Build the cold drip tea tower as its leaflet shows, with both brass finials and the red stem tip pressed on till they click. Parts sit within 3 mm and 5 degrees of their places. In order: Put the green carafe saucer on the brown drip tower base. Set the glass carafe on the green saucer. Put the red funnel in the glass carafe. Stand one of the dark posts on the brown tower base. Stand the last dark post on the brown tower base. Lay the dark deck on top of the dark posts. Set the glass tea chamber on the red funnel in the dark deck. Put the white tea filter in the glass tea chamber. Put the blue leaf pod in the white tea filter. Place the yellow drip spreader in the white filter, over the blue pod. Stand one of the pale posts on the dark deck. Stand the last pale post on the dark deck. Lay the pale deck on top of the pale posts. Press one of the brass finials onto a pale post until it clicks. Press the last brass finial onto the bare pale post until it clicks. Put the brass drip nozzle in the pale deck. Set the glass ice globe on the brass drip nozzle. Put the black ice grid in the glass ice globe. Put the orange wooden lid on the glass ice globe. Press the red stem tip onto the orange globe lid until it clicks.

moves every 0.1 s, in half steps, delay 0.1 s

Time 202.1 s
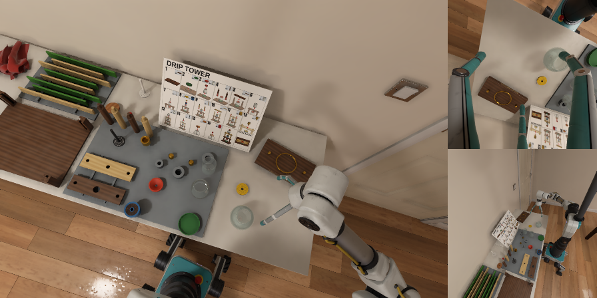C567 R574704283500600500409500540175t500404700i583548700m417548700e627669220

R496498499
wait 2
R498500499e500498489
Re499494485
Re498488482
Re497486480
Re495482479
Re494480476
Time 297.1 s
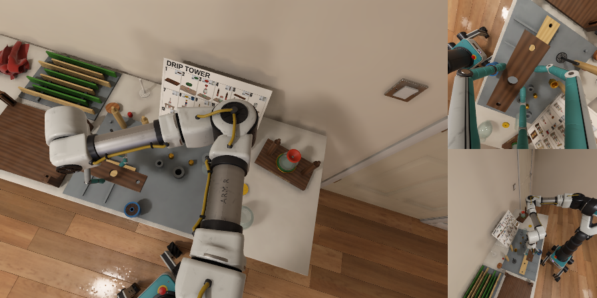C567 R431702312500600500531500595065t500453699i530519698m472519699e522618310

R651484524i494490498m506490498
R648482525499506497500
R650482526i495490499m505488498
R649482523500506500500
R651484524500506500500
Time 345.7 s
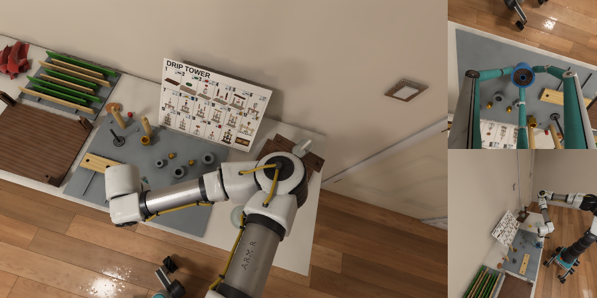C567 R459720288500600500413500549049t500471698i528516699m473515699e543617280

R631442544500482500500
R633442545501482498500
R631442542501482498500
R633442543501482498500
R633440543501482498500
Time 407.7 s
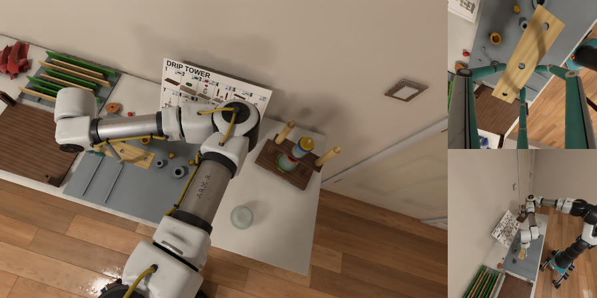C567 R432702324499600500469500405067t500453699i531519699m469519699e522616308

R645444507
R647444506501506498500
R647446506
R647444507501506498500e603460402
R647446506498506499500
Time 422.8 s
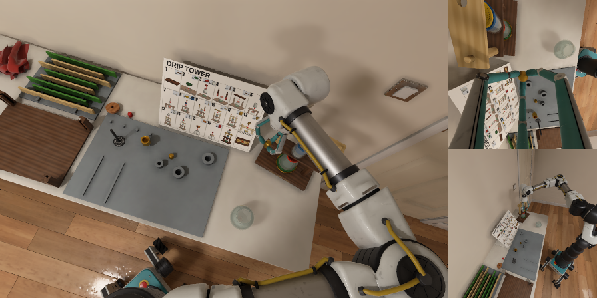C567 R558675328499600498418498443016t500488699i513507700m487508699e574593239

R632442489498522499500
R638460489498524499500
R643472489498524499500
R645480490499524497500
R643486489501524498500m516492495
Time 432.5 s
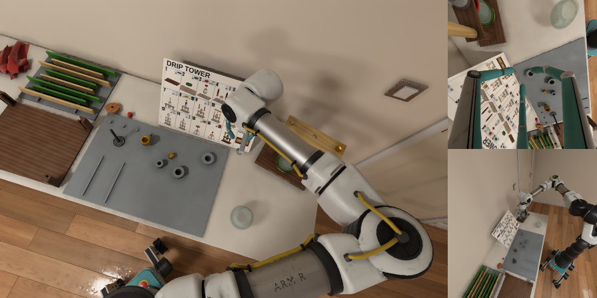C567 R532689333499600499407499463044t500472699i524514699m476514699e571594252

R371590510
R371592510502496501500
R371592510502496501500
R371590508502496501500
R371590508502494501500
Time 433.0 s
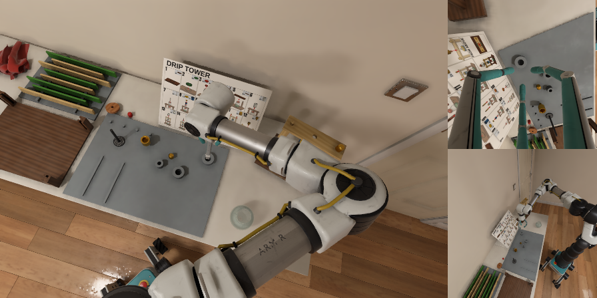C567 R507707336500600499408500460044t500472699i524514699m476514699e563599270

R371590508
R376588507502496501500
R380584507502496501500
R395574506502496501500
R416558503
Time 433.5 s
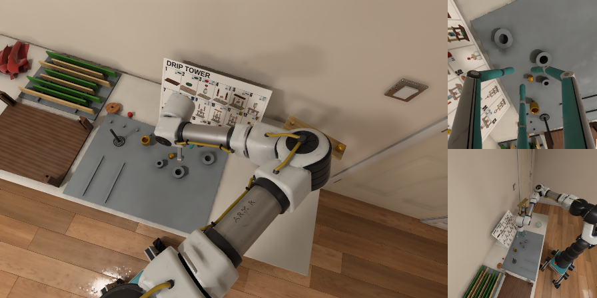C567 R483724338500600500409500458044t500472699i524514699m476514699e548607290

R442538502
R468520499
hold
hold
hold
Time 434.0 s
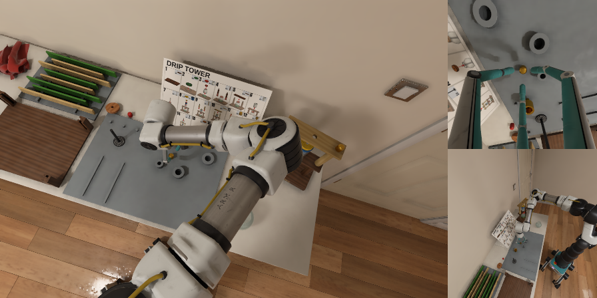C567 R472733339500600500410500456044t500472699i524514699m476514699e539612297

hold
hold
hold
R504496495
hold
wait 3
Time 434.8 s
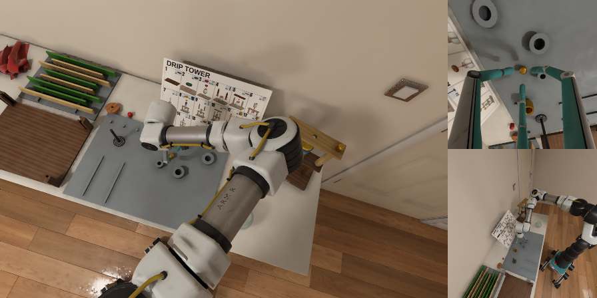C567 R472733339500600500410500456044t500472699i524514699m476514699e539612297

R500514496
R500530496
R500546496
R499550497
R499544497
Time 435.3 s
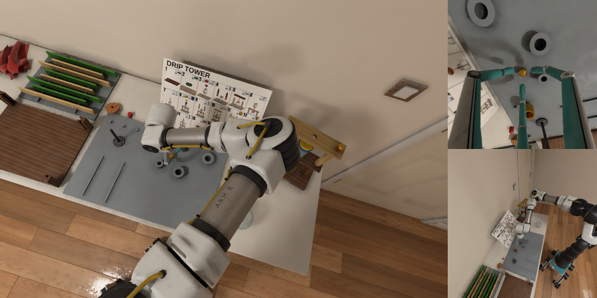C567 R472738338500600500410500456044t500472699i524514699m476514699e538613298

R499534497
R501520496
R501510496
hold
hold
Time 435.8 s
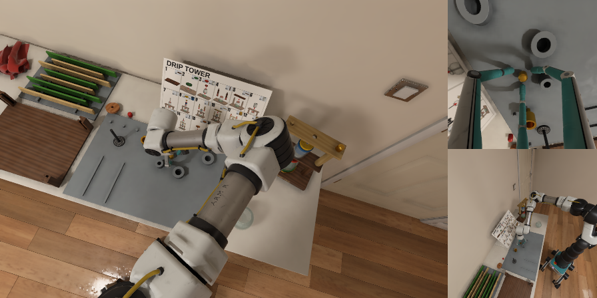C567 R472744338500600500410500456044t500472699i524514699m476514699e536616299

R499498497
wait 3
Rt500504500i496498500m504497500
hold
Rt500504500i496498500m504498500
Rt500504500i496497500m504498500
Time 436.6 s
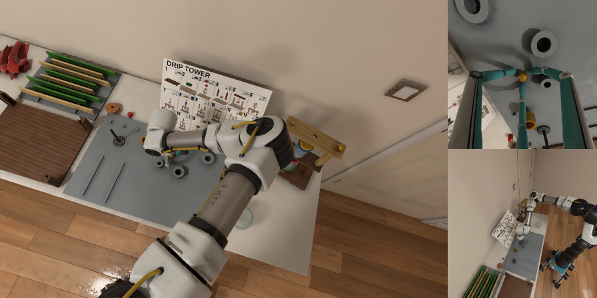C567 R472744339500600500410500456036t500476699i521512699m479512699e536616300

Rt500504500i496497500m504498500
Rt500504500i496498500m504498500
Rt500504500i496498500m504498500
Rt500504500i496498500m504498500
Rt500504500i496498500m504498500
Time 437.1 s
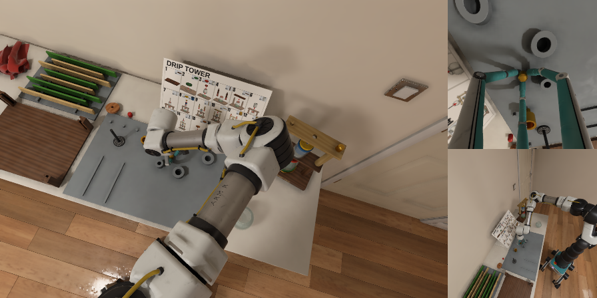C567 R472744339500600500410500456022t500483699i515509699m485509699e536616300

Rt500504500i500499500m499500500
Rt500504501i501500500m499500500
Rt500502499i495497498m505497498
Rt500508496i486492495m514492495
Rt500515493i478488491m522487491
Rt500516494i478488491m523487491
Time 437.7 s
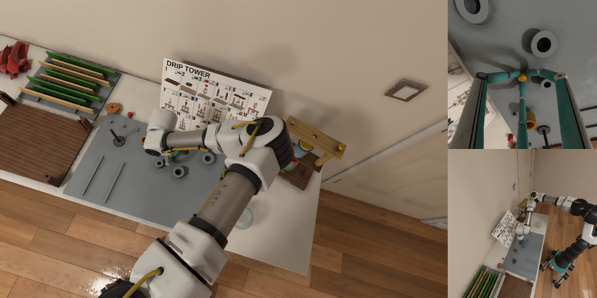C567 R472744339500600500410500456016t500487698i513507699m487508699e536616300

Rm523487490
Rm523486490
hold
Ri478489491
hold
hold
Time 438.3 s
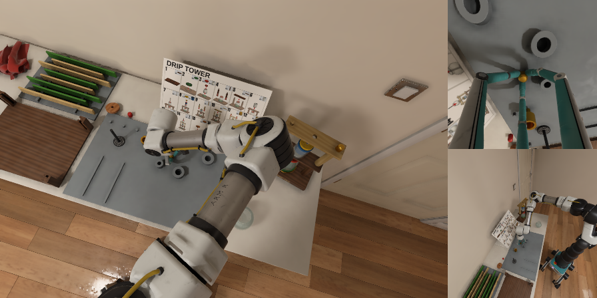C567 R472744339500600500410500456015t500488698i512506699m487508699e536616300

R499472497
R499450497
R499436497
R501438496
R501456496
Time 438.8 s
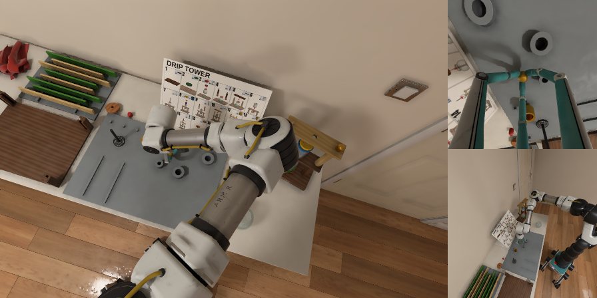C567 R472737339500600500410500456015t500488698i512506699m487508699e538614298

hold
hold
hold
hold
R520480499
R543462499
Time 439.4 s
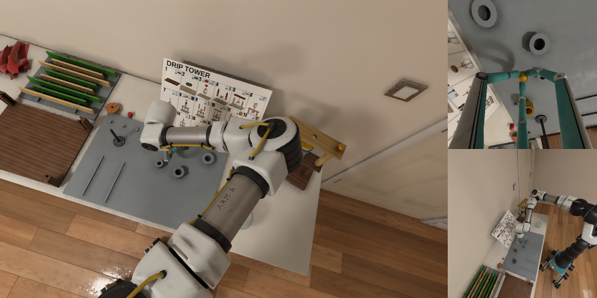C567 R472733339500600500410500456015t500488698i512506699m487508699e539612297

R574440502t500514495i478490491m522485490
R597424504499500502500e569464436
R611412505e577462426
R619406506497500501500e577464418
R620402504497498501500e569468417
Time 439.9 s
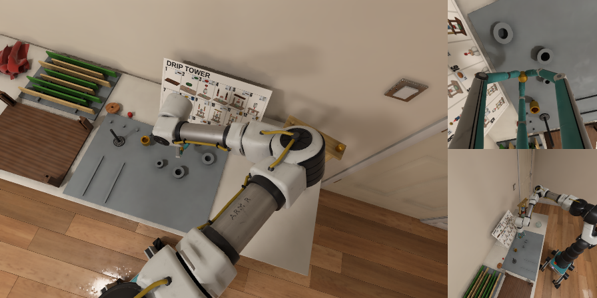C567 R485723340499600500410499456015t500488698i512507699m486507699e550607288

R622402505e563472417
R622402505497500501500
R624402505m524487490
R624402505499500502500
R624402505499500502500
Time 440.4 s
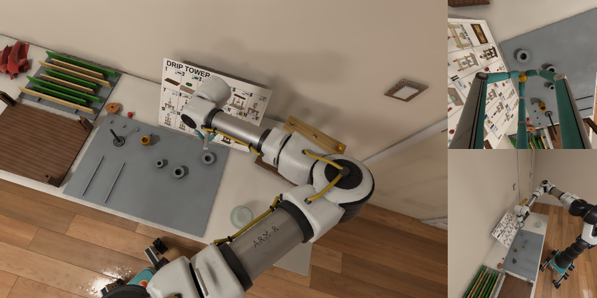C567 R509705341498600499410498456015t500488698i512507699m486507699e562601272

R624402505e532490437
R622402505497500501500
R622402505i480488491
R622404505497500501500
R624404505
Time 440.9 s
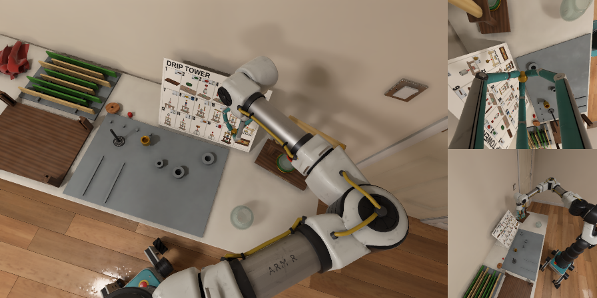C567 R533686343496600498410496456015t500488698i512507699m486507699e569598259

R623404507499500502500
R626406506
R626412506499500502500e499498504
R628430505e497504509
R624450505497500501500
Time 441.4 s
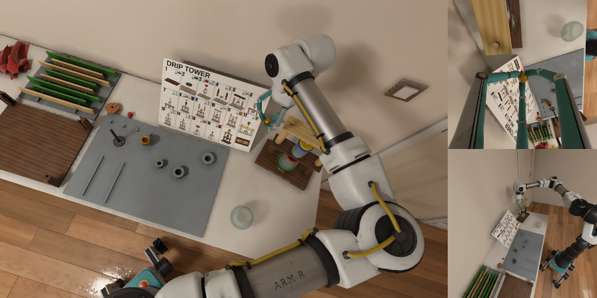C567 R557669345495600498410494456015t500488698i512506699m486507699e571596253

R601478503
R573498504
R540508500
hold
Rt499513496i479490491m524485489
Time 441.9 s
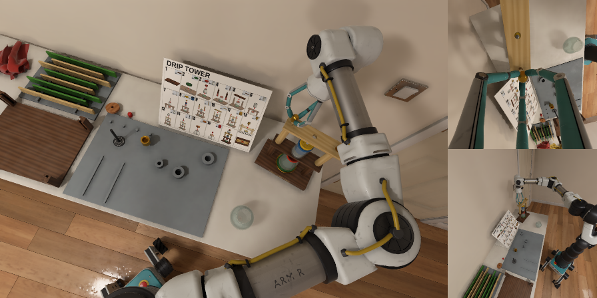C567 R576664346494600497410493456015t500488698i512506699m486507699e570596255

hold
hold
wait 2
R496496499
R496498500
hold
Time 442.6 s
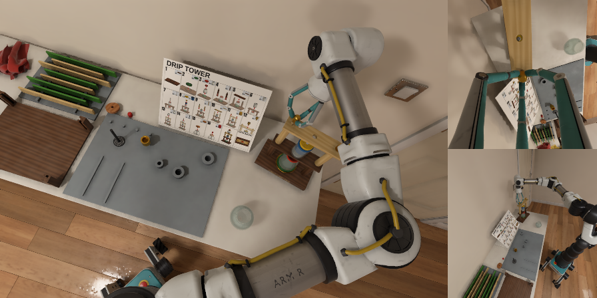C567 R577665346494600497410493456015t500487698i512506699m486507699e570596255

R496498500
hold
hold
R495500496503500499500
R495506496
R495510496505500498500
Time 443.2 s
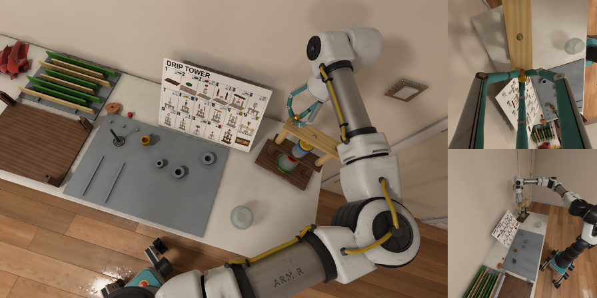C567 R577665346495600497410494456015t500487698i512506699m486507699e570596255

R495512496505500498500
R497514497
R497516497503500499500t499514495i480489492m524486489
R497516497
R497516497
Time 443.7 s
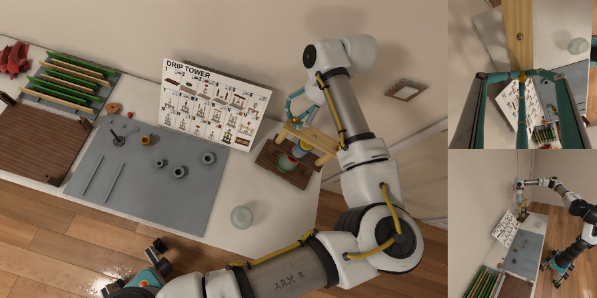C567 R577668346496600500410496456015t500487698i512506699m486507699e571596253

R497514497
R496514499
R498512499
R498512499
hold
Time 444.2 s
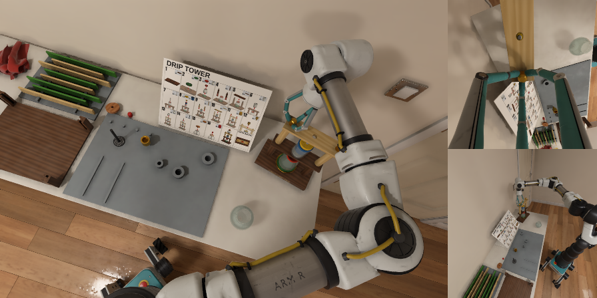C567 R577671346496600500410496456015t500487698i512506699m486507699e571597253

R496508499
R496508499
hold
Rt499514495i481490492
Rt499514496
Rt499514496
R498502499t499513495
R498498499t499514495
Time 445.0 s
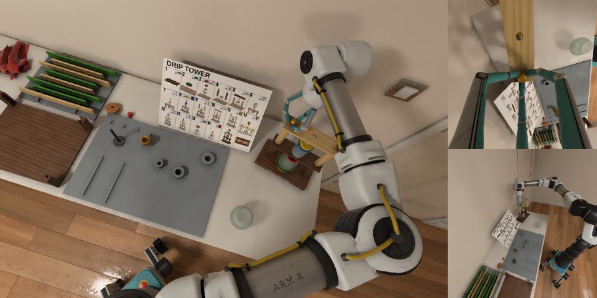C567 R576671346496600500410496456015t500487698i512505699m486507699e571597253

R498494499t499514495i482490492
R496490499t499514495
Rt499514495
Rt499514496m524486489
R497492497t499514496i482491493
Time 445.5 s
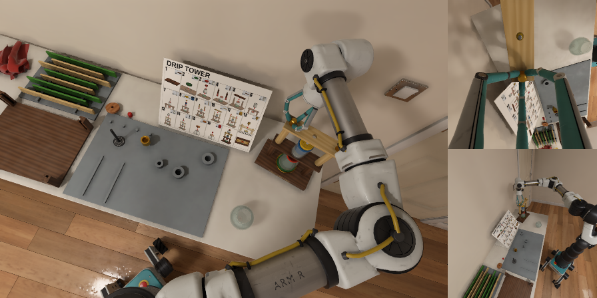C567 R577671346496600500410496456015t500487698i512505699m487507699e571597253

Rt499514495
Rt499515495
Rt499515495m524486489
Rt499515495
Rt499515495
R496498499t499515495
R496502499t499515495
R496504499t499515495
Rt499515495
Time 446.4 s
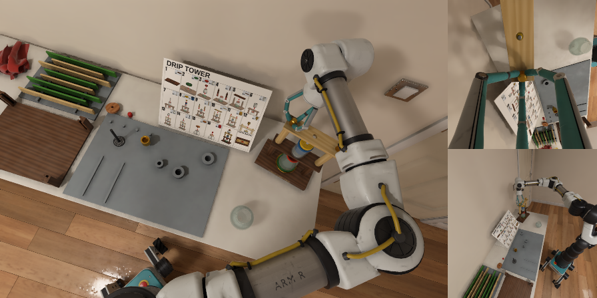C567 R576670346496600500410496456015t500487698i512505699m487507699e571596253

Rt499515495
Rt499515495m524485489
Rt499515495
Rt499515495i482492493
Rt499515495m523485489
Rt499507498i491496497m512492495
Rt500499500i500499500m501500500
Ri501500500m499500500
R499500497t500499500i501501500m499501500
Rt500499500i501501500m499501500
Rt500498500i502501500m498501500
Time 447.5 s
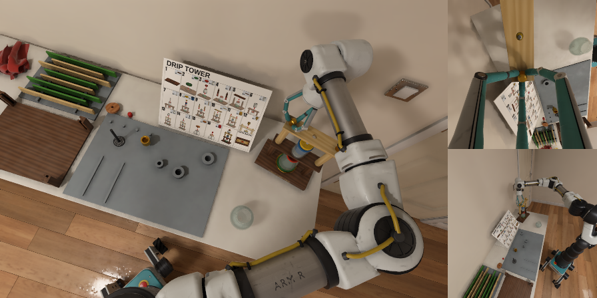C567 R576671346496600500410496456019t500485699i514506699m485508699e571597253

Rt500491500i508505500m493504500
Rt500489501i509507500m492505500
Rt500491501i507506500m494504500
hold
Rm499501500
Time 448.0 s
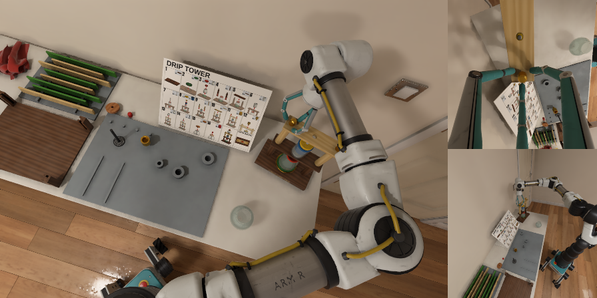C567 R577671346496600500410496456041t500473699i523513699m476513699e571597253

hold
R496484499
R496458499
R490428498
R477400498500498500500
R449414500500496500500
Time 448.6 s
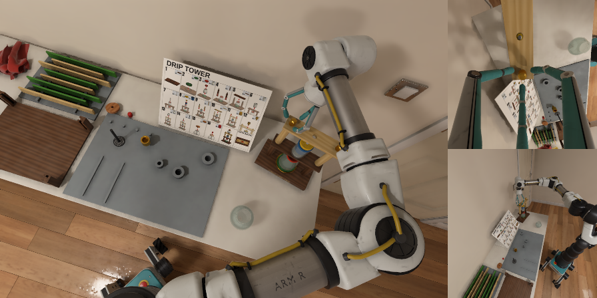C567 R576667346496600500410496456043t500472700i524514699m476514699e571596253

R412458501501494498500e494502515
R383510504501492498500
R368546504501490498500
R364564505500490500500
R363572502500490500500
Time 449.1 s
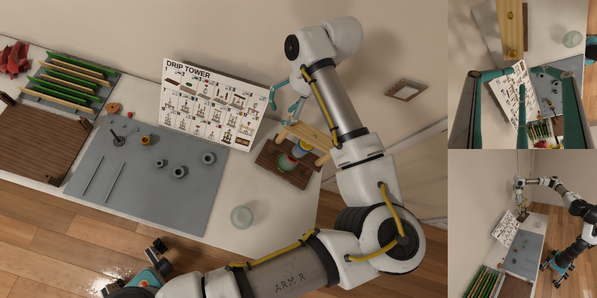C567 R561660347497600500412497452043t500472700i524514699m476514699e570595254

R363574502500490500500
R363576502500490500500
R363576502500490500500
R363576502500488500500e473520562
R363576502500488500500
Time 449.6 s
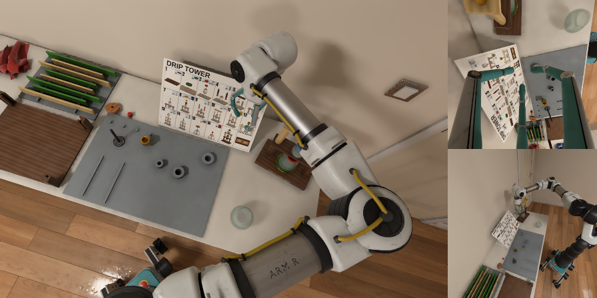C567 R535675348498600500415498447044t500472700i524514699m476514699e568596261

R364574505500490500500
R364574503500490500500
R364574503500490500500
R363574500502490501500
R365576501502490501500
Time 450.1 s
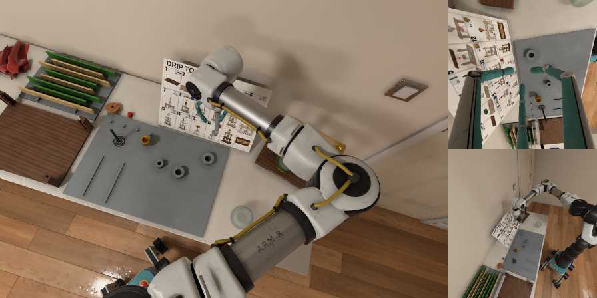C567 R509690349499600499419498441044t500472700i524514699m476514699e561600274

R365574501502490501500
R365576501500490500500
R364574503500490500500
R364574503500490500500
R364574503503490499500
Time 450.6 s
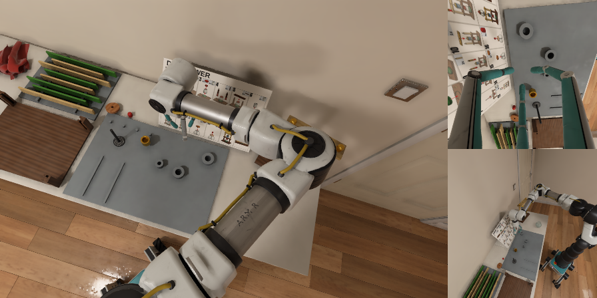C567 R483705350499600499424499435044t500472700i524514699m476514699e548606290

R365574501503490499500
R368574500503490499500
R372570499502490501500e397546560
R389560499502490501500
R413546500
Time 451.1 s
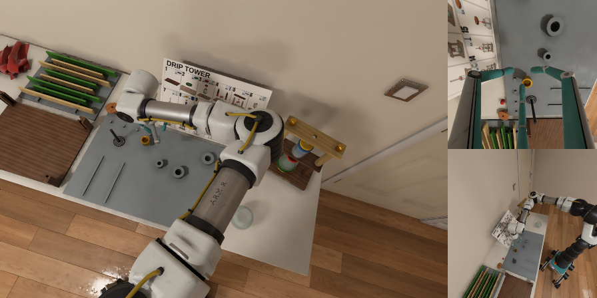C567 R457720352500600499428500430044t500472700i524514699m476514699e529615304

R441530499502496501500
hold
hold
R494500498
hold
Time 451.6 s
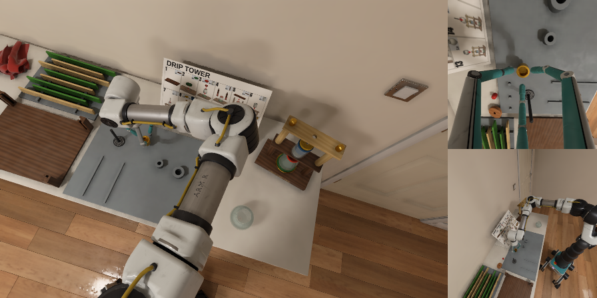C567 R445727352500600500430500428044t500472700i524514699m476514699e519619308

hold
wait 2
R501496496
R504496495
hold
hold
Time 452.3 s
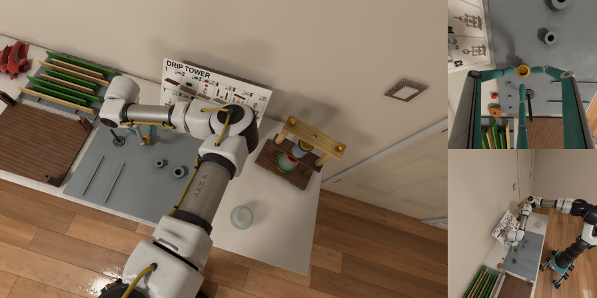C567 R445727352500600500430500428044t500472700i524514699m476514699e519619308

hold
hold
R501512498t500494500i505503500m495503500
R501528496t500493500i506504500m494504500
R500540496
R500544496
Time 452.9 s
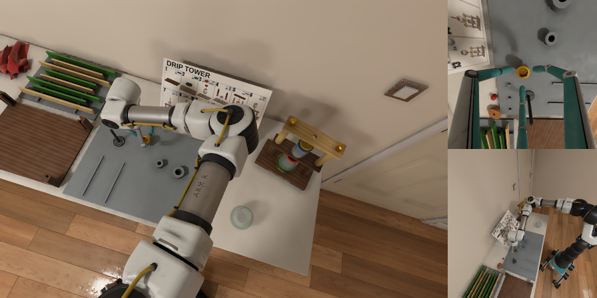C567 R445729352500600500430500428056t500466700i529517699m471517699e519620308

R500540496
R501532498
hold
R501508498
hold
